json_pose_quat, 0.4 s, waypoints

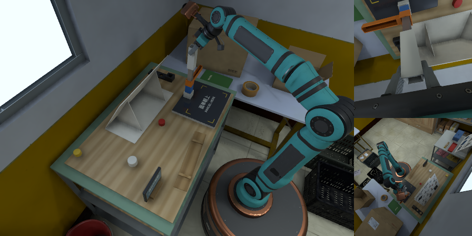R 605 -261 345, 52 -1 -85, 2 100 0, 36. Base. Camera 297 618 959, 25 -58 -78, -90 -43 4
{"arm": {"position": [0.605, -0.261, 0.345], "rotation": [0.270, 0.010, 0.963, -0.002], "gripper": 0.036}, "base": [0.000, 0.000, 0.000]}

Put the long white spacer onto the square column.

{"arm": {"position": [0.605, -0.261, 0.270], "rotation": [0.270, 0.011, 0.963, -0.002], "gripper": 0.000}}
